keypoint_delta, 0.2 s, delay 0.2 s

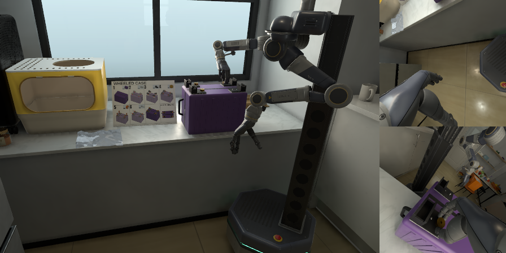R 245 429 1694, 1 100 -1, 28 -2 -96, 22, tips 15 28 124, 24 64 125, 6 65 125, -10 40 66, -21 39 59. L 283 579 1050, 25 86 -44, 80 -44 -41, 96, tips 15 12 123, 21 -106 124, 4 -106 125, -13 -107 122, -28 -104 102. Base. Camera 1392, 1 41 91, 100 -3 0

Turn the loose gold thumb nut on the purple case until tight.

R503501501514500483478501517t502521494i499491497m500491496r500500496l501502496 L500500500500499501500500501 B500500500
